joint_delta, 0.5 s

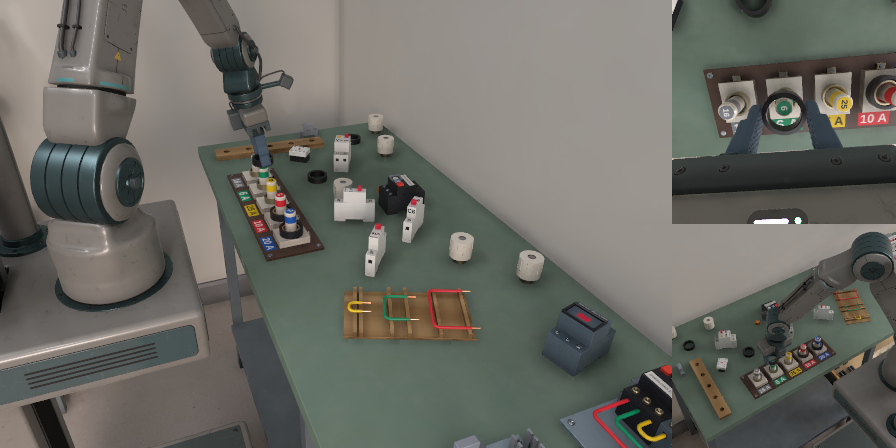R joints -58 25 -9 120 -8 29 57, 368 334 895, 17 0 -98, 0 -100 0, 44. Torso joints 501. Base. Camera 137 -729 1378, 30 80 -52, 94 -35 0

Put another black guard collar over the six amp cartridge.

R500521499506499473504490 B500500500
